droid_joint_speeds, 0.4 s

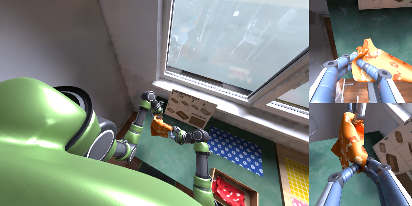R joints -20 -12 116 46 -102 29, 392 33 254, 41 58 -70, 91 -33 26, 0, tips 0 -5 146, 12 4 147, -12 4 148. L joints 5 -1 113 44 -115 96, 436 182 257, 1 0 -100, -14 -99 0, 0, tips 0 -1 142, 12 -13 146, -12 -16 144. Torso joints 775. Base. Camera 96 32 1010, 50 25 -83, 45 -89 0

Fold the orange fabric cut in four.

[-0.34, 0.06, 0.33, -0.50, -0.06, 0.37, 1.00, 0.000, 0.000, 0.000, 0.000, 0.000, 0.000, 0.000, 0.000, 0.000, 0.00, 0.00, 0.00, 0.00, 0.00, 0.00, 1.00, 0.000, 0.000, 0.000, 0.000, 0.000, 0.000, 0.000, 0.000, 0.000, 0.000, 0.000, 0.000, 0.000]
